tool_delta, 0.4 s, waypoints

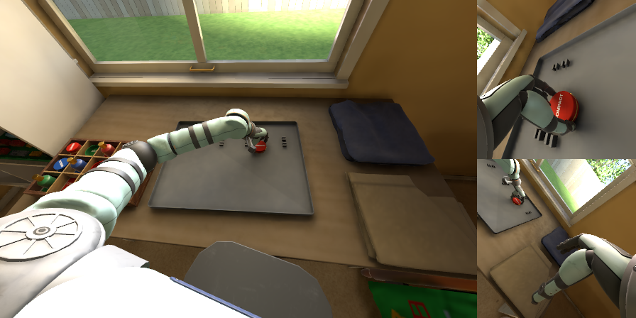R 413 206 9, 0 100 -1, -7 1 100, 81, tips 13 -10 103, 18 89 104, 3 90 105. L 54 530 412, 0 100 0, -78 0 -63, 36, tips 13 -6 105, 13 -72 106, 5 -37 60. Camera 548, -5 83 55, 100 6 0

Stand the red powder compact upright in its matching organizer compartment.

R500500500500500500500 L500500475500500500485t501488499i501513499m500500497
